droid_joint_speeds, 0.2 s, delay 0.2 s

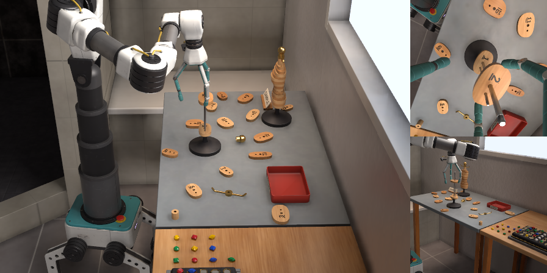R joints 77 38 -88 132 74 -93 87, 431 -52 221, 7 0 -100, 99 12 7, 98, tips 0 -62 200, 45 24 200, -46 26 200. Torso joints 481. Base. Camera 720 -1942 1285, -12 83 -54, 99 14 0

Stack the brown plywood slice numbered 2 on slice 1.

[-0.24, -0.01, -0.30, -0.14, -0.55, 0.23, 0.03, 0.53, 0.000, 0.000, 0.000, 0.000, 0.000, 0.000, 0.000, 0.000, 0.000, 0.000, 0.000, 0.000, 0.00]
